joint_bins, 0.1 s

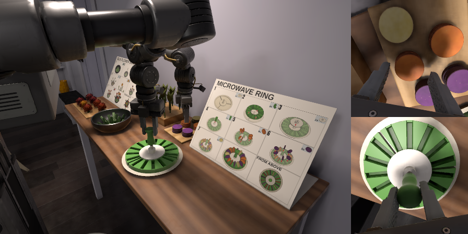R joints 94 2 -110 113 -70 -4 -30, 395 -33 121, 0 0 -100, 76 -65 0, 32. L joints 85 4 -114 54 -67 9 -57, 624 124 60, 0 0 -100, -34 -94 0, 59. Torso joints 807. Base. Camera 206 -695 497, 37 83 -43, 91 -42 -4

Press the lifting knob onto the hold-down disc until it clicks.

127 128 127 127 128 127 127 0 128 128 128 128 128 128 128 138 128 128 128 128
